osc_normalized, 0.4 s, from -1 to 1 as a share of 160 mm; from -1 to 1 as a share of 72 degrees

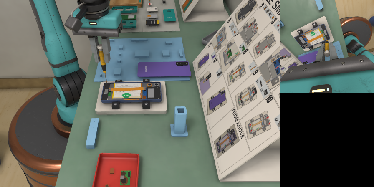R 363 -206 984, 1 0 -100, -98 -20 -1, 15. Camera 679 -702 1364, -30 69 -66, 93 37 -3

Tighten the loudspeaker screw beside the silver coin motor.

[-0.009, -0.010, -0.006, -0.003, 0.001, 0.201, 1.00]
